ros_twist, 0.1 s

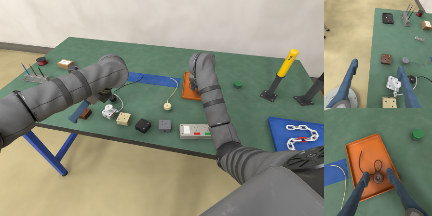R 582 -543 37, 32 -40 -86, -78 -63 0, 55. L 647 -16 121, 46 45 -76, 67 -74 -3, 124. Camera 90 -40 607, 60 -34 -72, -50 -87 0

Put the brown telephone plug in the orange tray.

right_twist: {linear: {x: -0.011, y: 0.013, z: 0.044}, angular: {x: 0.00, y: 0.00, z: 0.00}}
right_gripper: {position: 0.055}
left_twist: {linear: {x: 0.000, y: 0.000, z: 0.000}, angular: {x: 0.00, y: 0.00, z: 0.00}}
left_gripper: {position: 0.124}
